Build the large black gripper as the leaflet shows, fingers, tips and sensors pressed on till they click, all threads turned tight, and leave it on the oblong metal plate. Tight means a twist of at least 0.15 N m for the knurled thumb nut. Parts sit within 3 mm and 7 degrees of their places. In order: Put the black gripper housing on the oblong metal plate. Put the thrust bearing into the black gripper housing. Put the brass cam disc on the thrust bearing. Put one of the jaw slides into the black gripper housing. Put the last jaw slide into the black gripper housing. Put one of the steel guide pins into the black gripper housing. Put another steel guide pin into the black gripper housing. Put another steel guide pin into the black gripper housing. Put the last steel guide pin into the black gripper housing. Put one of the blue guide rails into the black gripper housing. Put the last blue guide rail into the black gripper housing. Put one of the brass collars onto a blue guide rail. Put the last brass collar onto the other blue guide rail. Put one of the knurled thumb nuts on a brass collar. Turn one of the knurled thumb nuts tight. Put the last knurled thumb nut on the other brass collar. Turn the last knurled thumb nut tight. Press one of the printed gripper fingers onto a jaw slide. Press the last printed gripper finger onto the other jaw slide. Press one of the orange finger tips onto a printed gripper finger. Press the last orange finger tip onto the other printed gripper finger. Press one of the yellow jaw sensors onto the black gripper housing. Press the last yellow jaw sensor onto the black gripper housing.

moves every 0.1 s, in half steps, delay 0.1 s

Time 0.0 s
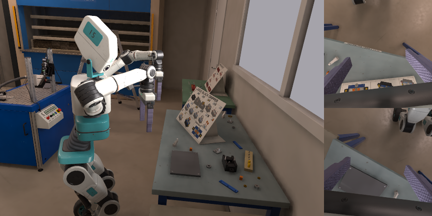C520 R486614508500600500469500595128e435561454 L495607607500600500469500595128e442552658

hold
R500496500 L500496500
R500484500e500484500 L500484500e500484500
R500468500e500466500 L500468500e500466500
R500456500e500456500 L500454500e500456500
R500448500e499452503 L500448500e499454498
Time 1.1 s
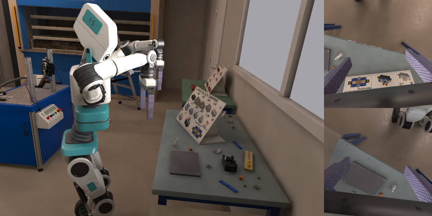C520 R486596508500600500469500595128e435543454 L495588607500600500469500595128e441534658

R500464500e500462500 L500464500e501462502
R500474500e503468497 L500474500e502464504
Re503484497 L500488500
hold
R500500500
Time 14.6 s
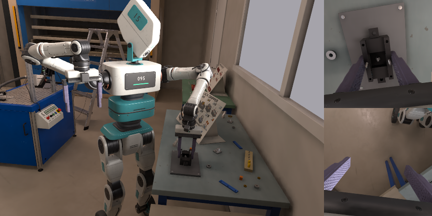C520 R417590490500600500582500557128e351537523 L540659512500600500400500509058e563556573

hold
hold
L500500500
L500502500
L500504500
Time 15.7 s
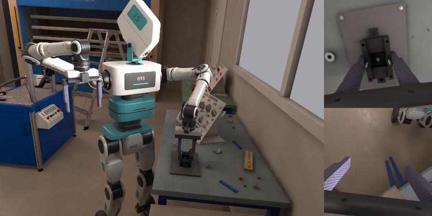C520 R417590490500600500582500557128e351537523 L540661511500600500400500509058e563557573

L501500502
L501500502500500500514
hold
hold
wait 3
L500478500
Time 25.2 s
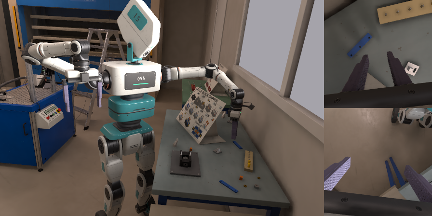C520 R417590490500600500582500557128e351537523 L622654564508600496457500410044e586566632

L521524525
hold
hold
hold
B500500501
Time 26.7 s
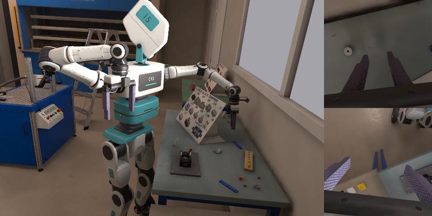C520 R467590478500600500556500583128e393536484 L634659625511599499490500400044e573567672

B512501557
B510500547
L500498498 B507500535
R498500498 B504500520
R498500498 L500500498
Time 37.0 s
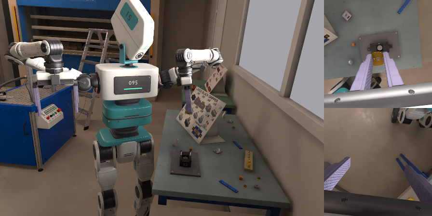C520 R396590473500600500591500542128e336537516 L539594512519598498491500400025e574534571

L500516500
L500536500500500497500
L503562500499500496500
L503580497499500496500
L503586497501500494500
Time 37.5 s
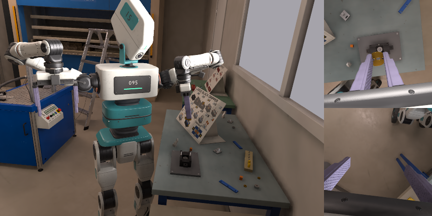C520 R396590473500600500591500542128e336537516 L540609512522597499492500400025e576538568

L503588500499500493500
L503588500498500494500e502524478
L502588499499500496500e501526473
L502586499499500496500e501532469
L502588499499500496500e499534467
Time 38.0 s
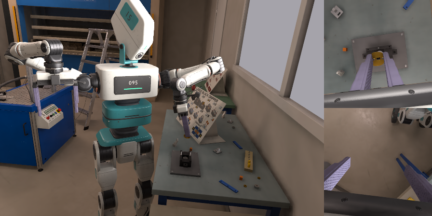C520 R396590473500600500591500542128e336537516 L540631511527596498492501400025e576546560

L503588500499500496500e495534465
L503582500499500496500
L502564499499500496500
L502544499
L500526500
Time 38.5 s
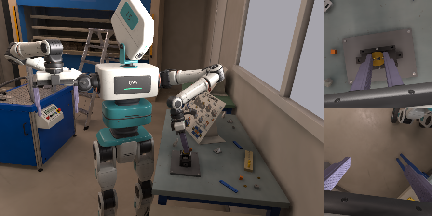C520 R396590473500600500591500542128e336537516 L541651511531595498492501400025e575554552

L500512500
hold
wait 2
L498500501
L498504501
L498508501
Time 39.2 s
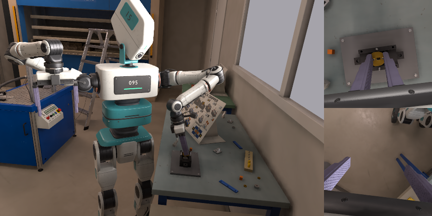C520 R396590473500600500591500542128e336537516 L540653511531595498492500400025e575556551

L500508500
L500508500
L500508500
L500508500
L500508500
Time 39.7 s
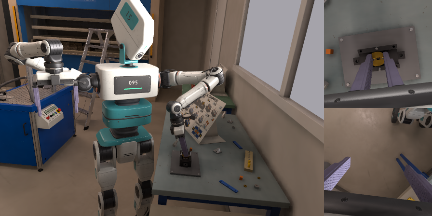C520 R396590473500600500591500542128e336537516 L540655512531595498492501400025e575557551

L500508500
L500508500
L500508500
hold
hold
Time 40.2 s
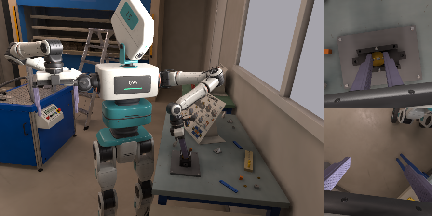C520 R396590473500600500591500542128e336537516 L540657512531595498492500400025e575558550

L500500500500500500510
L500500500500500500508
hold
hold
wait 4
L500478500
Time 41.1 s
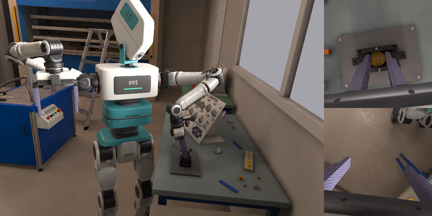C520 R396590473500600500591500542128e336537516 L540657512531595498492501400033e575558550

L500454500500502500497
L505438503500504503500e508466532
L517438512500508503500e515464550
L548460531502522509500
L579486550504538512500
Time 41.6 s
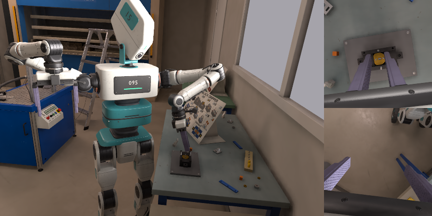C520 R396590473500600500591500542128e336537516 L543644513529596495486500401030e580552564

L597500563505546516500
L601502568507550515500
L602506569508552514500
L605514570511552514500
L607542573513552513500
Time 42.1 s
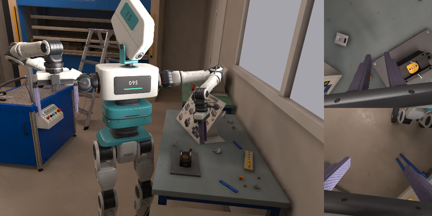C520 R396590473500600500591500542128e336537516 L570644530511599492444500417030e585568610

L603568571513550513500
L585568560512540508500
L559552542508528504500
L533528522506516501500
L511510507
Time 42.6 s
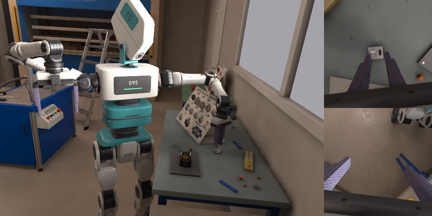C520 R396590473500600500591500542128e336537516 L592658546499600499418499443030e582574619

hold
L500500500
L500502500
L502512499
L502524499
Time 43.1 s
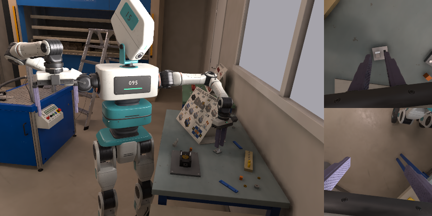C520 R396590473500600500591500542128e336537516 L593660546500600500417500444030e583574618

L500528500
L500526500
L500516500
hold
hold
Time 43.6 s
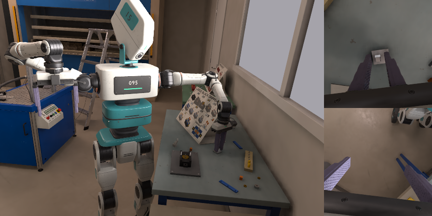C520 R396590473500600500591500542128e336537516 L593665546500600500417500444030e583574616

L500500500499500498470
hold
hold
hold
hold
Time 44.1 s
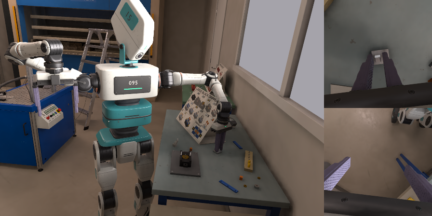C520 R396590473500600500591500542128e336537516 L593665546501600500417500444011e583574617

hold
hold
hold
L498478501
L492454496501496502500
L464426480503482503500
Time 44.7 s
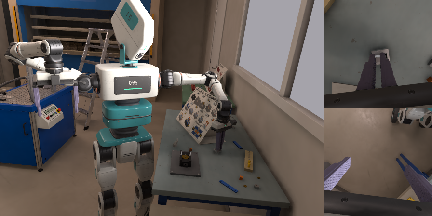C520 R396590473500600500591500542128e336537516 L591658545500600500419500441011e583574618

L430408464505466503500
L406414450505454503500
L391436444505448506500
L386466441505444509500
L384488439505444509500
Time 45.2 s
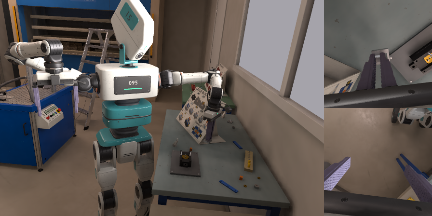C520 R396590473500600500591500542128e337537516 L564641531495600503454501411011e586567603

L383498438503444510500
L388504441502446509500
L412516455501458507500e496480428
L442528470499472506500
L472538484498484504500
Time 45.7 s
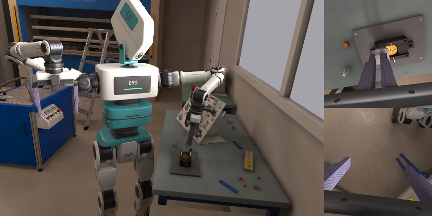C520 R396590473500600500591500542128e337537516 L542644520489599502489501401011e586561581

L491542495
L499530498
L500514500
hold
hold
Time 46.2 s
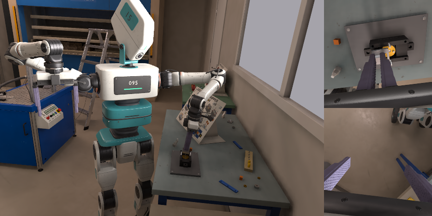C520 R396590473500600500591500542128e337537516 L540651519488599502492501400011e586563580

hold
L502502499500502500500
L502506499
L500508500499502498500
L500508500
L500506500
